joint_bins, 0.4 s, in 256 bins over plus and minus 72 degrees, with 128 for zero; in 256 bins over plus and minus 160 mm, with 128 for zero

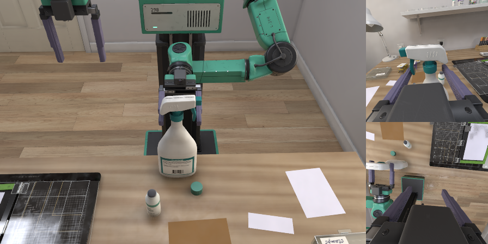R joints 111 56 -83 86 -79 115 -147, 419 -226 357, 0 0 -100, 0 -100 0, 80. L joints 46 26 -98 116 -38 -94 95, 463 -13 203, 98 -2 -17, -2 -100 0, 80. Torso joints 726. Camera 999 -20 703, -73 2 -69, 3 100 0

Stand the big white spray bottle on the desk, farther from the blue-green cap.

128 128 128 128 128 128 128 255 128 125 125 123 128 128 132 173 127
